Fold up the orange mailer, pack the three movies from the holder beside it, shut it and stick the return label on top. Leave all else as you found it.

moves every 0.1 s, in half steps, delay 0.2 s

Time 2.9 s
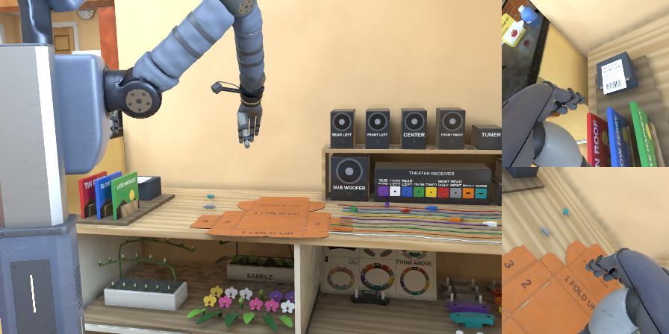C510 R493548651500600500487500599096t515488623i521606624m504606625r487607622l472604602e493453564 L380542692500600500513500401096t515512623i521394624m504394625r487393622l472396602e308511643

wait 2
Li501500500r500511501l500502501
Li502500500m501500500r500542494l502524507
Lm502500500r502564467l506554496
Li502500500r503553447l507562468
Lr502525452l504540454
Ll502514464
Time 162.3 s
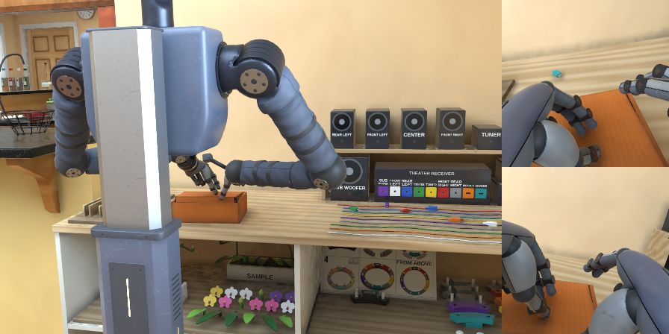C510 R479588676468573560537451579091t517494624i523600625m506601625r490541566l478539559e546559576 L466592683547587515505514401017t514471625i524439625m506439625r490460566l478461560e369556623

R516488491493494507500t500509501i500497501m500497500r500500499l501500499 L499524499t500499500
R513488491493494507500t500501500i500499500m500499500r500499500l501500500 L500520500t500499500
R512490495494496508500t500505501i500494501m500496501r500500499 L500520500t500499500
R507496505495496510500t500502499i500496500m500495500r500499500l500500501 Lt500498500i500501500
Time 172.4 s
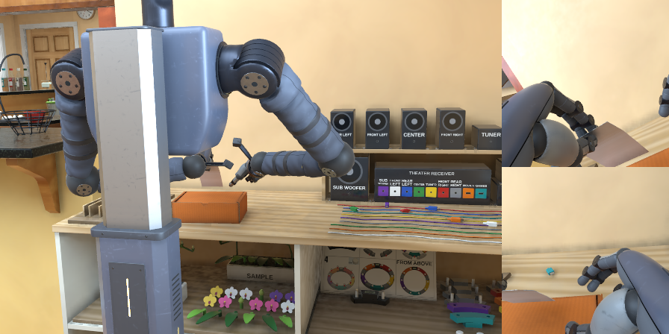C510 R484585689439562548541473587046t515516624i524577625m506578625r491540566l479539559e552552582 L461573686503562579498579438000t515459623i523449625m506447625r490457556l478458551e380567611

Lt500493497
L500500500
R500500503 L500502500
R501500513 L500514500
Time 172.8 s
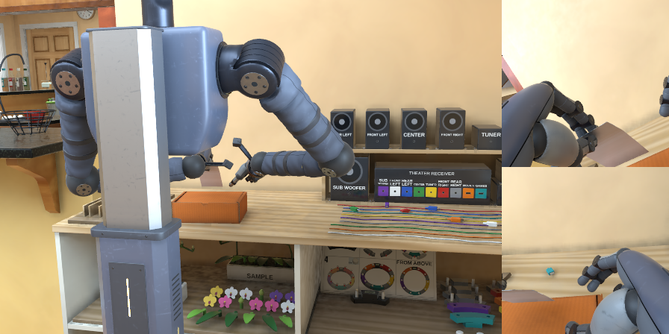C510 R484585689439562548541473587046t515516624i524577625m506578625r491540566l479539559e552552582 L460573686503562579498579438000t515459623i523449625m506447625r490457556l478458551e380567611

R504500526 L500528500
R504500537 L500538500
R506500543 L500542497e500502497
R506498543 L498538491
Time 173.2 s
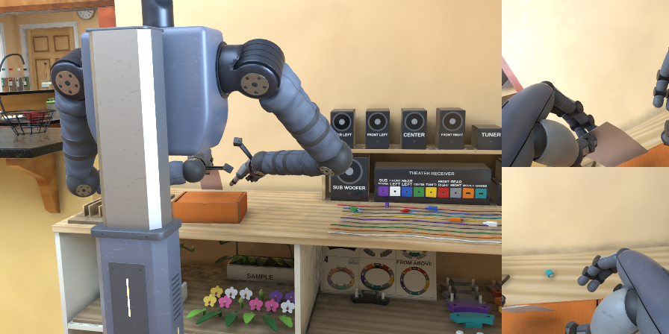C510 R485585693439562548541473587046t515516624i524577625m506578625r491540566l479539559e551552584 L460577686503561579498579439000t515459623i523449625m506447625r490457556l478458551e380568610

R501500540 L496532487
R473506532 L498532483
R446512527 L498528483
R429518523e437516529 L497530484
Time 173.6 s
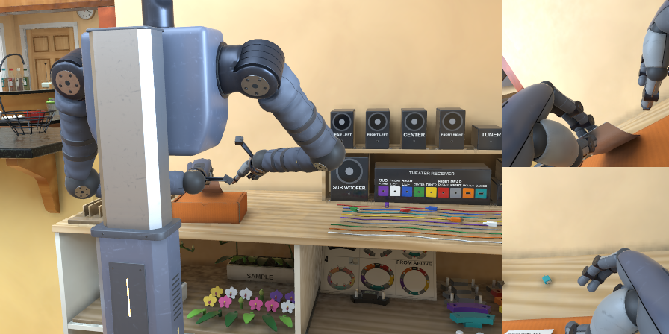C510 R485585702438562548541473587046t515516624i524577625m506578625r491540566l479539559e548550590 L460585684503561579498579439000t515459623i523449625m506447625r490457556l478458551e380569608

R429524520 L496532487
R447528513 L499530490
R469534504 L500524492t500494499i499503499m500502499
R483532502 L500512494t500498500i500501500m500501500
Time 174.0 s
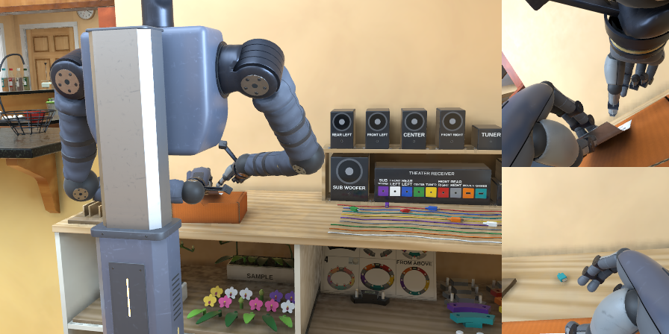C510 R470590707438562548541473587046t515516624i524577625m506578625r491540566l479539559e535553596 L460592681503561579498579439000t515459623i523449625m506447625r490457556l478458551e380570605

R487530501 L500502500t500501500i500499500m500499500
R493516501 Lt500502500i500498500m500498500
L501496504t500504500i500496500m500496500
R500508500t496497500 L500496506t500505500i500495500m500495500
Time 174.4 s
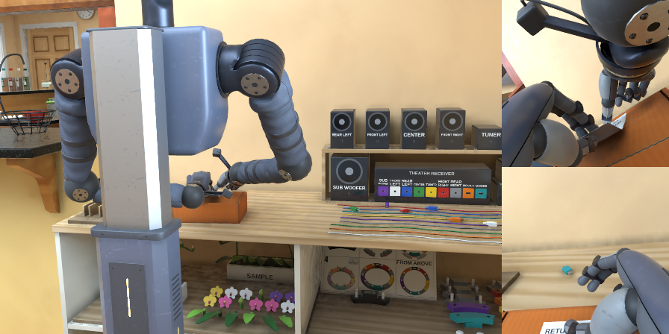C510 R466595708438562548541473587044t518518624i524577625m506578625r491540566l479539559e527557596 L460594681503561579498579439000t515460623i524448625m506446625r490457556l478458551e381570604

Rt495496500 L500494506t500515500i500486500m500487500r500502504l500501504
Rt494496500 L500494506t501527500i500483500m500480500r500501504l500501503
Rt493495500 L501494507t501529499i500484500m500482500r500502507l501502506
Rt492494500 L501494507t501524498i500487500l501501503
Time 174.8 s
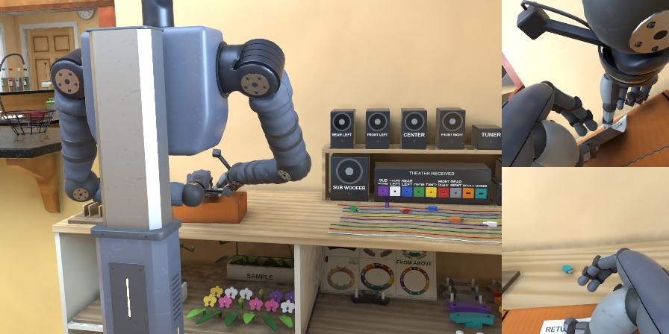C510 R466596708438562548541473587044t519519624i524577625m506578625r491540566l479539559e526557596 L460593681503561579498579439017t515470624i524439625m506437625r490458558l478459553e381570605

L501494504t500517498r500500504l500500503
Rt492494500 L501496501t502513499r500500502l500500502
Rt491494500 L501496501t502509499r500500502
L501496501t501506500l501501502
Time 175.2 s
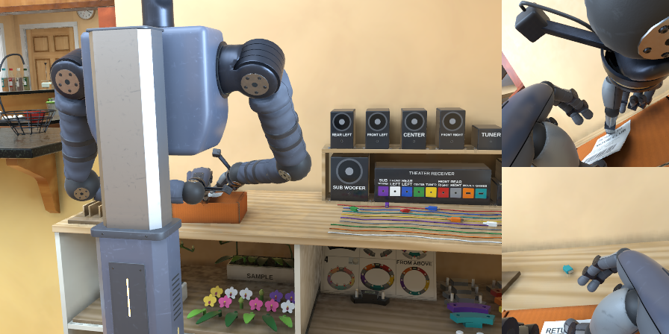C510 R466595708438562548541473587045t518518624i524577625m506578625r491540566l479539559e526557596 L460591683503561579498579439053t515491623i524423625m506423625r490459564l478460557e381570606

Rt491493500 L501496504t500503500r500500502
Rt491493500 L500496506t499499500
Rt490492500 L500496506t499496500
L500496506t499491501
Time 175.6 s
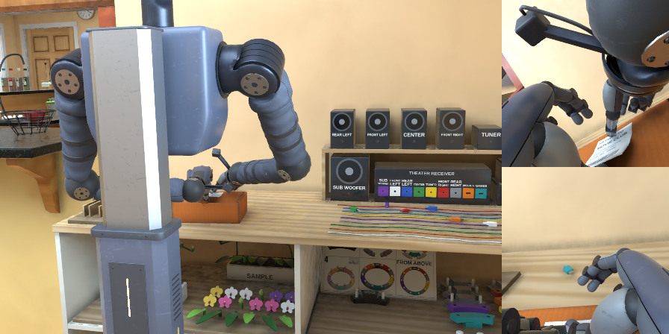C510 R466595708438562548541473587045t517518624i524577625m506578625r491540566l479539559e526557596 L460590684503562579498579439058t516496622i524422625m506422625r490459566l479461559e381570606

Rt490492500 L500496500t499491502
Rt489492500 L498498486
Rt489491500 L495500470t500496501e489502491
L494502463
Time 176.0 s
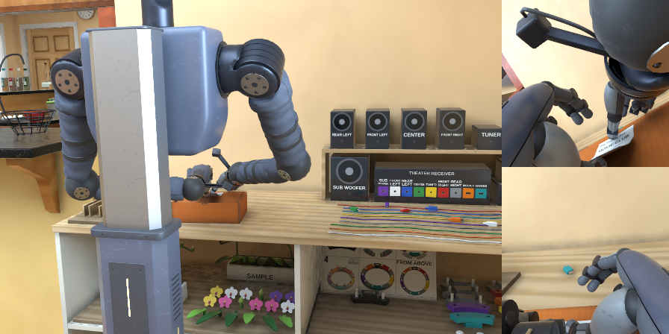C510 R466595708438562548541473587045t516517624i524577625m506578625r491540566l479539559e526557596 L460589684503561579498579439050t515487624i524422625m506422625r490459566l479461559e381569607

Rt489491499 L493502466
L497502479
Rt489490499 L500500494
Rt489490499
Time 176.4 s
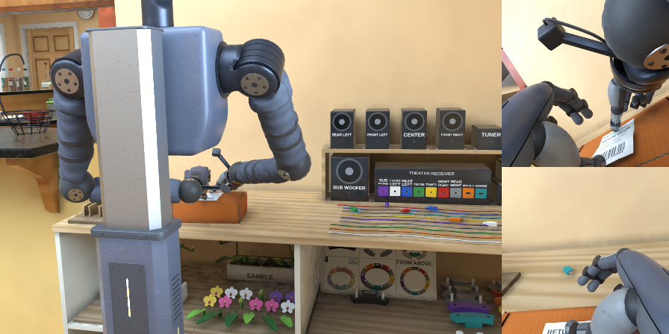C510 R466595708438562548541473587045t516517625i524577625m506578625r491540566l479539559e526557596 L458589676503561579498579439047t515485624i524422625m506422625r490459566l479461559e378570604

Rt489490499
hold
Rt489489499
L500502500496500501500t500498500i500501500
L500504500487504501500t500494499i500503500m500502500r500500498l500500499
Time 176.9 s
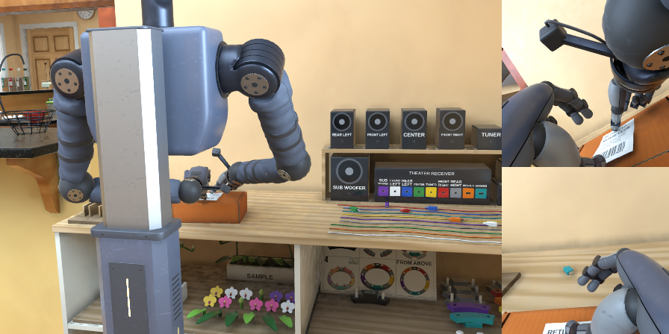C510 R466595708438562548541473587046t516517624i524577625m506578625r491540566l479539559e526557596 L458589676503561579498579439047t515485624i524422625m506422625r490459566l479461559e378570603

Rt488489499 L499506499480506502500t500499500i500501500m500500501r500501500l500499500
L497508497473506503500t500495500i500503500m500503500r500500499l500500499
L499510496470508503500t500500501i500501500m500500501r500500501l500500501
L499512499470508503500t500495500i500503500m500502500r500500499l500500499
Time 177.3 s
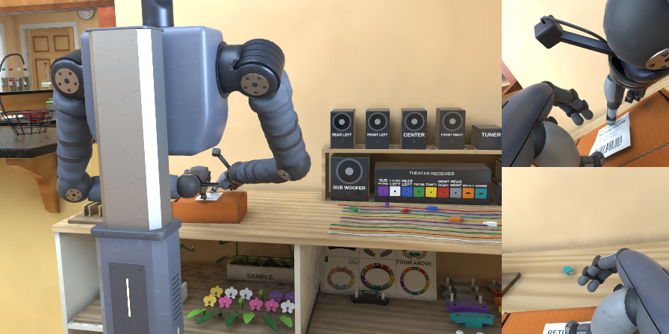C510 R466595708438562548541473587046t515517624i524577625m506578625r491540566l479539559e526557596 L458590675504570572495572430043t515481624i524424625m506423625r490460566l479461559e376570603

L499514499472508501500t500502500i500499500r500500501l500500501e489490515
Rt488488498 L500514500474506501500i500499500
L500520500483504502500i500499500
L500528500
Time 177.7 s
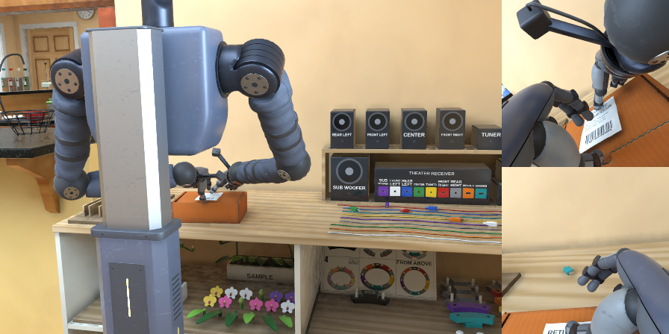C510 R466595708438562548541473587046t515517624i524577625m506578625r491540566l479539559e526557596 L458594674507584554490555417039t515479624i524426625m506425625r490460566l478461559e374569605

R503512497 L500534500
L500532500
R502512493 L501524501
R501514483
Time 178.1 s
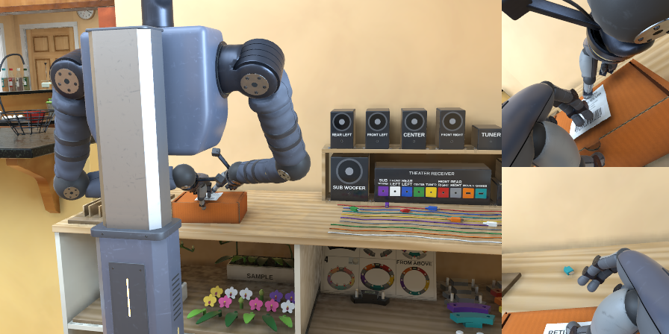C510 R466595708438562548541473587047t514516624i524577625m506578625r491540566l479539559e526557596 L458600673507586550488550414042t515482624i524425625m506425625r490460566l478461560e374568605

R500514473t490489500 L500508500
R499514466
R498514462e520512474 Lm500500501
R498514462t491489499e520512474
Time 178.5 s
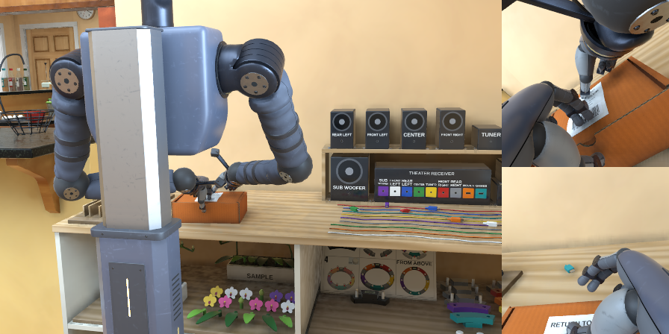C510 R465595705438562549541473587047t514516624i524577625m506578625r491540566l479539559e527558594 L458601673507586551489551415042t515482624i524425625m506425625r490460566l478461560e374569604

R498514464t491489499e514514474
R498514467t491489499e510512475
R500512479e505508482 Lm501500501
R501512489t492489499e501506489
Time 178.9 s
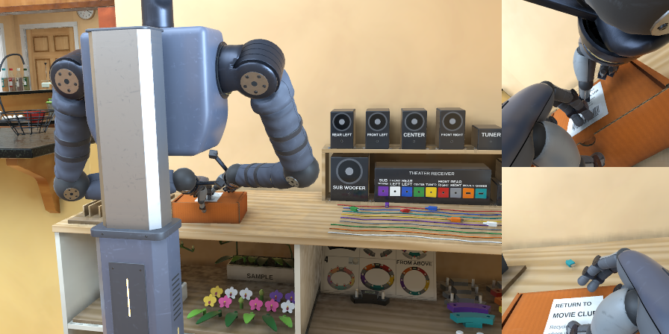C510 R464595697438562549541473587046t514517624i524577625m506578625r491540566l479539559e531560589 L458601673507586551489551415042t515482624i524425625m506425625r490460566l478461560e374569604

Re500504494
hold
hold
R514492501t493490500 L501484501
R527470503 L501464501e494492514
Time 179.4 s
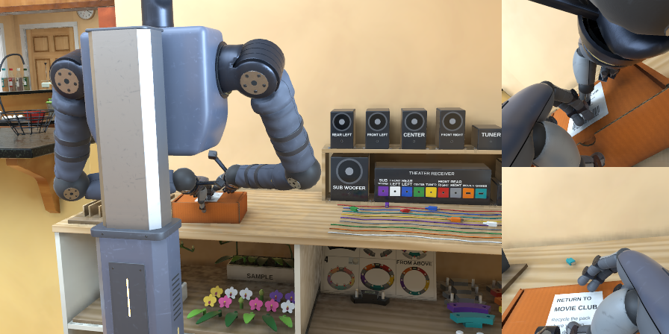C510 R464595696438562549541473587046t514516624i524577625m506578625r491540566l479539559e532561587 L458601673507586551489551415042t515482624i524425625m507425625r490460566l478461560e374569604

R538452506 L500446503m500500499
R542444502t504498500i500507500m500507500 L493442498t500504500i500496500m499496499
R555452483t507493500i500515500m500515500 L462448488t500512500i500488500m499488499
R567464464t507486500i500523500m500523500 L426458480t500520500i500480500m500480500
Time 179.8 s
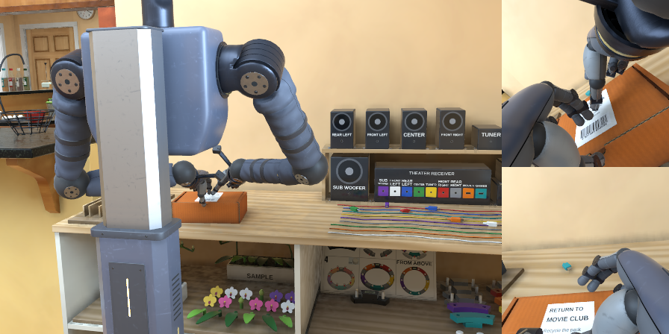C510 R469589696439562548541473587056t507507624i524577625m506578625r491540566l479539559e538558589 L458595674507586550488550414042t515482624i524425625m507425626r490460566l478461560e373568606

R576472451t504484500i499519500m500523500e581470452 L397464471t500521500i500475499m500475500e393460480
R578476444t502487499 L382466466t500518499i500480499m500480500e378444475
R571480447i500506499 L390472470t500513498e385436471
R556484458 L411478475e409440474
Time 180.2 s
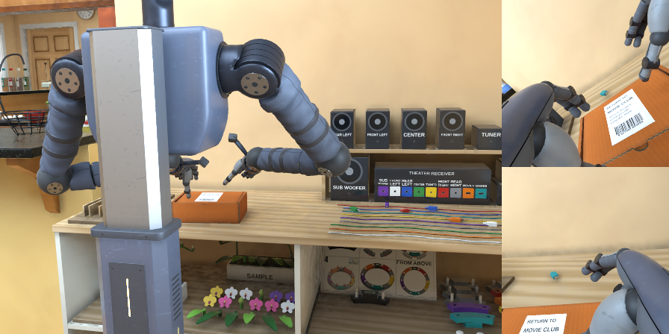C510 R483581690439563548541473587091t515494624i524600626m506600626r491540566l479539559e553551582 L444585670507586550488550414079t515500625i524405626m506405626r490460566l478461560e359563604

R534490478 L448488487
hold
hold
R499502501
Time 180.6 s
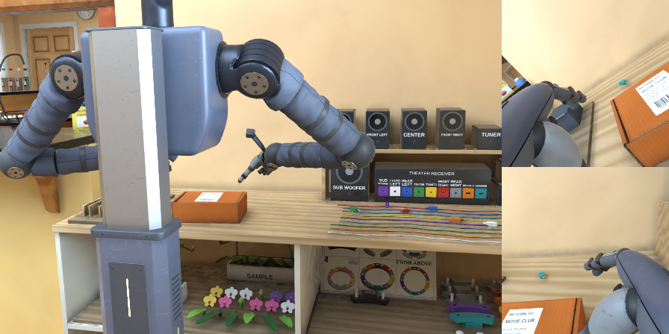C510 R495577681439562548541473587096t515488623i524605624m506607625r491540566l479539559e563546573 L425580664507586550488551415096t515512623i524394624m506394625r490460566l478461560e340551599

hold
hold
hold
hold
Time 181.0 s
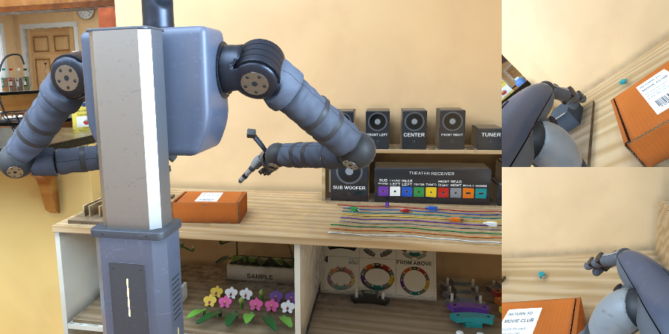C510 R495577681439562548541473587096t515488623i524606624m506607625r491540566l479539559e564546573 L425580665507586550488550414096t515512623i524394624m506394625r490460566l478461560e340551599

hold
hold
hold
hold
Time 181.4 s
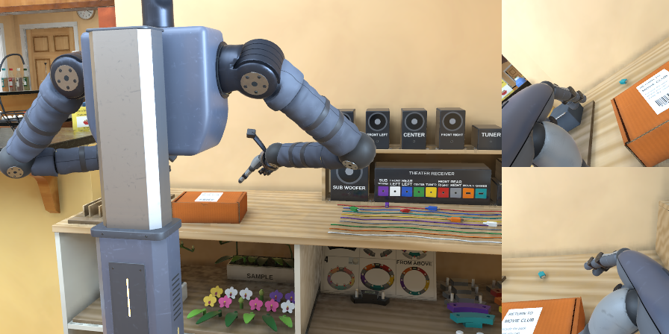C510 R495577681439562548541473587096t515488623i524606624m506607625r491540566l479539559e563546573 L425580665507586550488550414096t515512623i524394624m506394625r490460566l478461560e340551599

hold
hold
hold
hold
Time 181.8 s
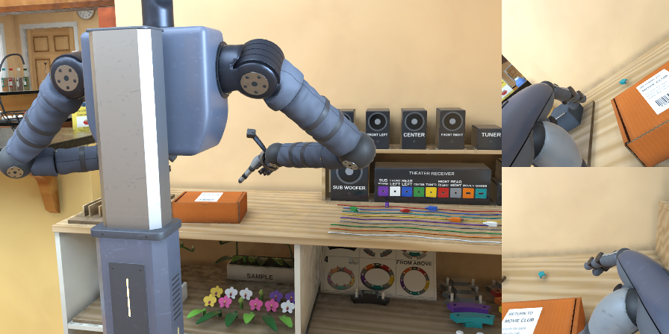C510 R495577681439562548541473587096t515488623i524606624m506607625r491540566l479539559e563546573 L425580665507586550488550414096t515512623i524394624m506394625r490460566l478461560e340551599

hold
hold
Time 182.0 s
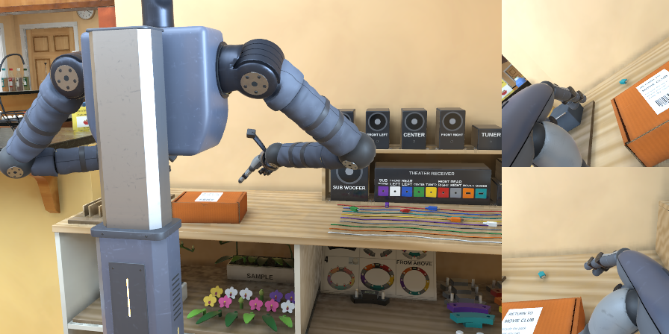C510 R495577681439562548541473587096t515488623i524606624m506607625r491540566l479539559e563546573 L425580665507586550488550414096t515512623i524394624m506394625r490460566l478461560e340551599

hold
hold
hold
hold
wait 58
done
